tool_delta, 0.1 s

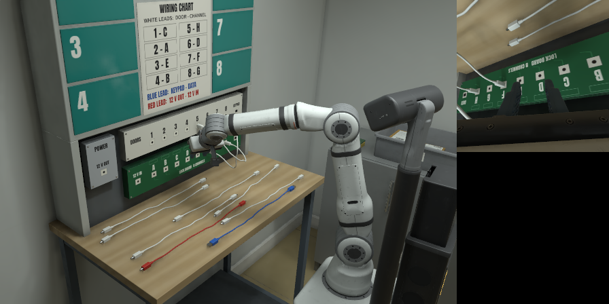R -93 615 1355, -30 70 65, -91 0 -42, 36. Base. Camera 774, 1 41 91, 100 -2 0

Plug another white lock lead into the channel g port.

R521504549513498512500 B500500500
